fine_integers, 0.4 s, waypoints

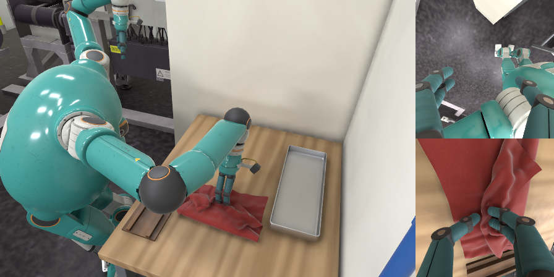R 425 -371 906, -16 -23 -96, -56 -78 28, 13, tips 0 -17 145, 12 13 146, -12 14 146. L 197 328 1101, -10 -1 -99, -1 -100 1, 106, tips 0 62 145, 12 -61 146, -12 -61 146. Base. Camera 209 -950 1583, 21 77 -60, 97 -26 1
42473,-37077,90579,27302,-8846,-1275,1336,0,-1677,14507,1152,1329,14597,-1151,1410,14600,19715,32773,110128,31283,-131,-1568,10650,0,6222,14527,1151,-6149,14611,-1152,-6126,14630,0,0,0

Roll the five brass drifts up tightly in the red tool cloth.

40639,-39033,94111,27348,-8883,-1203,1925,0,-1825,14554,1151,1763,14647,-1151,1684,14671,19712,32747,110101,31248,-272,-1535,10691,0,6290,14509,1152,-6089,14655,-1152,-6178,14715,-46,-40,-1
